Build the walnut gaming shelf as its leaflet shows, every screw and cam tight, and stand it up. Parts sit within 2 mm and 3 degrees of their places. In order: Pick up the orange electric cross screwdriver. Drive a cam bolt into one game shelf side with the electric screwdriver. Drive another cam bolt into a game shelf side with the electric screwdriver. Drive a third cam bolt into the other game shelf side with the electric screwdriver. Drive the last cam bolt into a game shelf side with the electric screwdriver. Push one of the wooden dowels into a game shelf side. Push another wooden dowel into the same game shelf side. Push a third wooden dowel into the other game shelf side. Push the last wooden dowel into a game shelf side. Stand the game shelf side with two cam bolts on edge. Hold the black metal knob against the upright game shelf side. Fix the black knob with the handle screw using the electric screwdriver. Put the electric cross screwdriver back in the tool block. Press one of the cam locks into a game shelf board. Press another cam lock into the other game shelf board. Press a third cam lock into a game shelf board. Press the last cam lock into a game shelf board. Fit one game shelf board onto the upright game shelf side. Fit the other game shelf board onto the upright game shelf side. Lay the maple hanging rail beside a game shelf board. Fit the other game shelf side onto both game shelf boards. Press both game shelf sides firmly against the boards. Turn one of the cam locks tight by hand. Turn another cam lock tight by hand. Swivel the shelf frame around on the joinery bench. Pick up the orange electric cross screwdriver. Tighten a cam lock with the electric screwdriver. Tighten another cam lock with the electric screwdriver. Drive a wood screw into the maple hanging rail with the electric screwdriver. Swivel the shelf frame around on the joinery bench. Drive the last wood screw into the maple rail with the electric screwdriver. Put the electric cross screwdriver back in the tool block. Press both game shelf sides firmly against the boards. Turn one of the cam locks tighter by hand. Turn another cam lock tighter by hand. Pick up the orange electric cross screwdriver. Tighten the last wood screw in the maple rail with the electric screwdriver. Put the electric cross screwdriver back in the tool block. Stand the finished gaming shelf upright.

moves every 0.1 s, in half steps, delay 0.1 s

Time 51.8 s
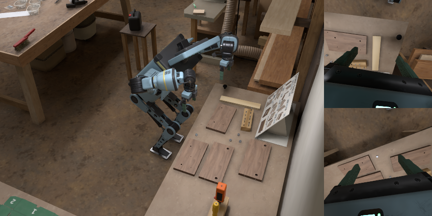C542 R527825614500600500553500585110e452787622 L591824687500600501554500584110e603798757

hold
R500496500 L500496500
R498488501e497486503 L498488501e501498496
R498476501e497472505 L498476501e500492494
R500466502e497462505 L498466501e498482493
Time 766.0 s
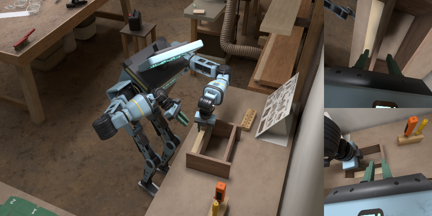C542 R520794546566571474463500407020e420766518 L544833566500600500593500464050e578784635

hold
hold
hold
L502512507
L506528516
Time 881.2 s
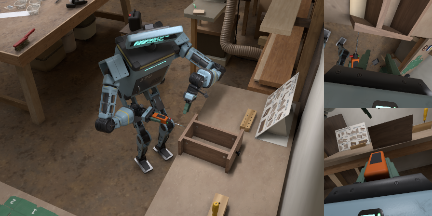C542 R482876640588500453453499412042e394849605 L520836610468587464472455415044e577818689

L528506497522436526500
L528506497520436526500
L528506497520438526500
L528506497522438526500
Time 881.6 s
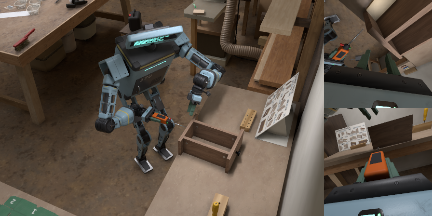C542 R482876640588500453453499412042e394849605 L527837610468587463523470408044e577821691

L530508497522436526500
L530508497520436526500
L529506499520438526500
L527508499520438528500
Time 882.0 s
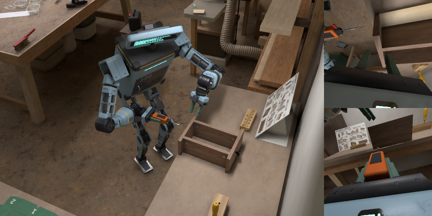C542 R482876640588500453453499412042e394849605 L533839609469587463568493427044e577824693

L530510497520436528500
L530510497522436526500
L529510499522438526500
L529510499520438526500e501506511
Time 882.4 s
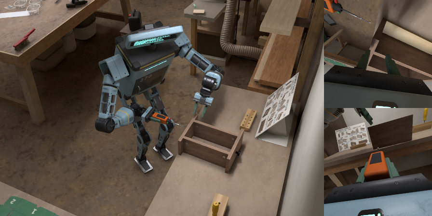C542 R482876640588500453453499412042e394849605 L539841608469587462593519468044e577827695

L529512499520436526500
L529512499520436528500
L529512499520438528500
L529512499520438526500
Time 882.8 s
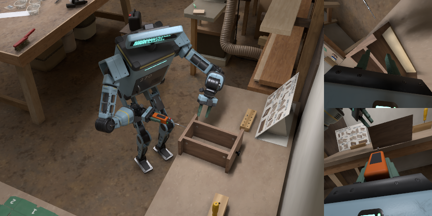C542 R482876640588500453453499412042e394849605 L546843608470587461590539518044e577829697

L529514499520436526500
L529514499518436527500
L529514501518436527500
L529516501520436528500
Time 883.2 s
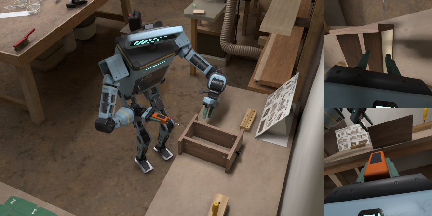C542 R482876640588500453453500412042e394849605 L552846608471587460561549562044e575832698

L529516499520436528500
L529516499518436527500
L529516499516438527500
L529516501516438527500
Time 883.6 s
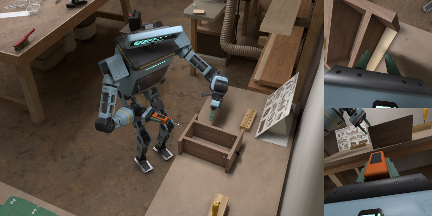C542 R482876640588500453453499412042e394849605 L559850608472587459513545588044e574835699

L529516501518436527500
L529516499517436529500e497510503
L529516499516436529500
L531514501516436529500
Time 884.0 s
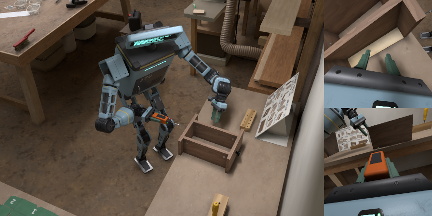C542 R482876640588500453453500412042e394849605 L565854608474587458462530587044e572838700

L529514501516436529500
L529516501514438526500
L526516502513444524500
L520510501510458519500
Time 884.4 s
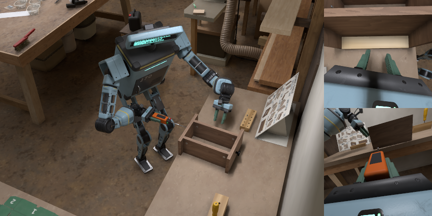C542 R482876640588500453453499412042e394849605 L573857608476587456418507557044e570842700

L512506501505474512500
L504504499503488505500
L500502500
L500500500500500500500
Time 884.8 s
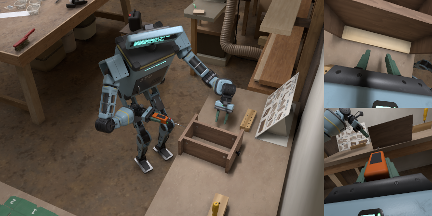C542 R482876640588500453453499412042e394849605 L574858608477587456411500547044e569842700

hold
hold
L499512498
L498530493
L495550488
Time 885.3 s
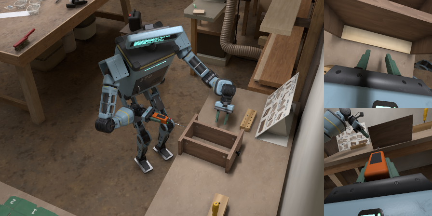C542 R482876640588500453453499412042e394850605 L574862607477587456412500547044e568843700

L495560486500502500500
L495560486
L495550486
L493534488
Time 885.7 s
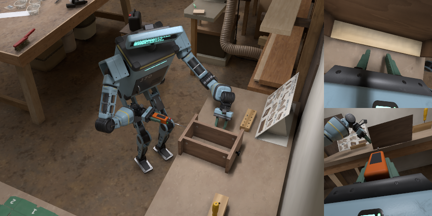C542 R482876640588500453453499412042e394850605 L573874604476587456412500548044e564846699

L493518488
L493508488
L495502488
L496500493
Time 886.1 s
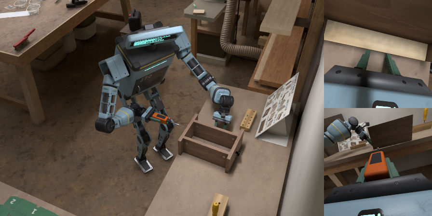C542 R482876640588500453453499412042e394850605 L571877602476587456412500548044e563847698

L497498495
L497498495
hold
hold
L502494507
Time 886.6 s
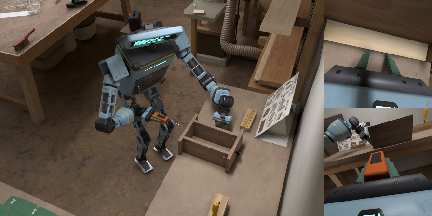C542 R482876640588500453453499412042e394850605 L571877602477587457412500548044e563846697

L508488518
L512474534e519500530
L502460542498500501500
L465466541495502503500
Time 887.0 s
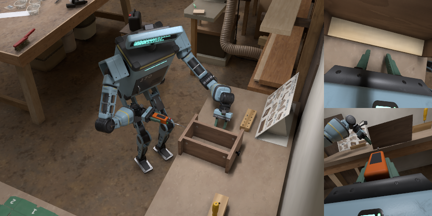C542 R482876640588500453453499412042e394849605 L573872607477587456412500547044e565846701

L423478535493502504500
L402484531490500506500
L400486531490500506500
L400488531490500506500
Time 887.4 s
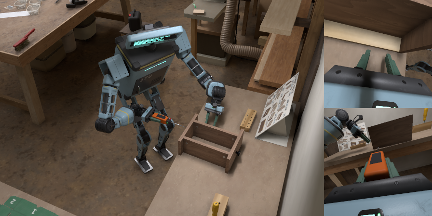C542 R482876640588500453453500412042e394849605 L556867615474583450412501548044e562853709

L403488527490500506486
L428502509e474520514
L455516489497502503500
L476524480
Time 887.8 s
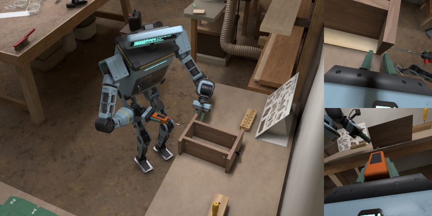C542 R482875640588499453453499412042e394849605 L539866618472579446412501547030e555860715

L488524481
L495516486
L498510493
hold
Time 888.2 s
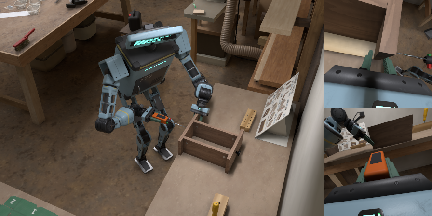C542 R482876640588500453453499412042e394849605 L536871615470579446412500548030e552861713

L500502500
L500500500500500500470
hold
hold
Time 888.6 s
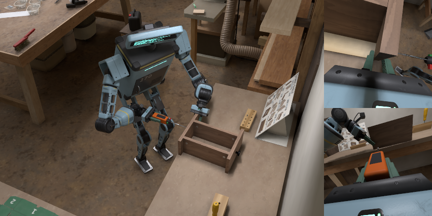C542 R482876640588500453453499412042e394849605 L536871615470579446412500548018e552861713

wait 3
L500500502
L501500504
L502500507500500498500
L504498509
